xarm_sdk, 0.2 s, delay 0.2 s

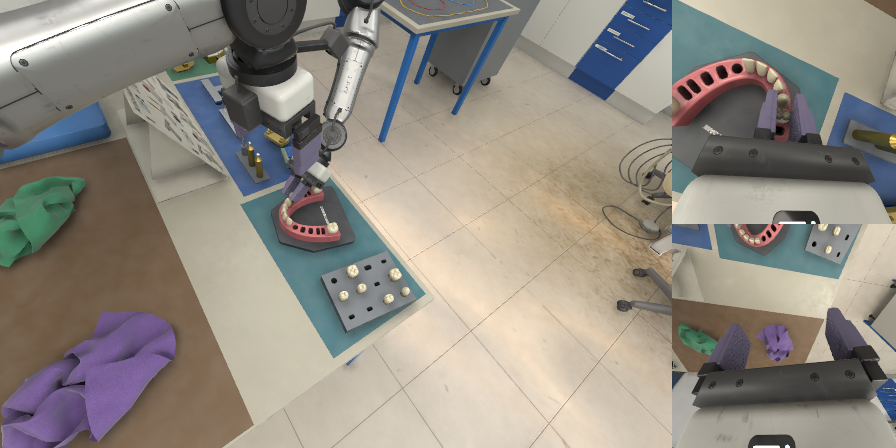R 519 39 400, 2 11 -99, 100 8 3, 94. L 406 186 74, 0 -77 -64, -100 0 1, 18. Base. Camera 761 -172 676, -29 50 -82, 75 65 13
right.set_servo_cartesian([519.0, 39.3, 399.7, 178.2, -6.0, 94.7])
right.set_gripper_position(850)
left.set_servo_cartesian([406.0, 186.1, 74.4, 179.4, -50.0, -89.3])
left.set_gripper_position(167)
base.move(0.0, 0.0, 0.0)

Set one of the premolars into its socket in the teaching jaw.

left.set_servo_cartesian([405.6, 186.0, 67.1, 179.4, -50.0, -89.2])
left.set_gripper_position(284)
